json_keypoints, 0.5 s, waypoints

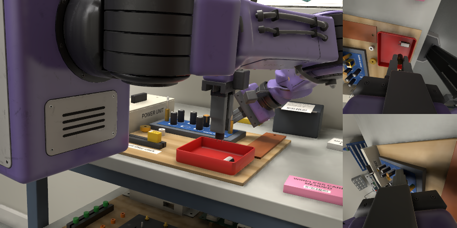R 610 -42 39, -9 78 -62, 7 -62 -78, 0. L 411 -144 91, 1 0 -100, -99 -11 -1, 16. Base. Camera -258 -519 288, 78 58 -23, 61 -79 5
{"right": {"points": [620.5, -135.5, 113.7, 609.6, -36.1, 46.5, 610.9, -48.6, 30.9]}, "left": {"points": [410.4, -144.4, 211.2, 393.2, -146.0, 91.1, 429.4, -142.1, 91.4]}, "base": [0.0, 0.0, 0.000]}

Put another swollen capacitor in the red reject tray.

{"right": {"points": [620.9, -133.5, 101.9, 609.7, -35.8, 32.5, 611.1, -48.5, 17.1]}, "left": {"points": [412.8, -144.9, 170.2, 403.2, -145.6, 50.2, 423.5, -143.4, 50.2]}, "base": [0.2, 0.0, 0.000]}
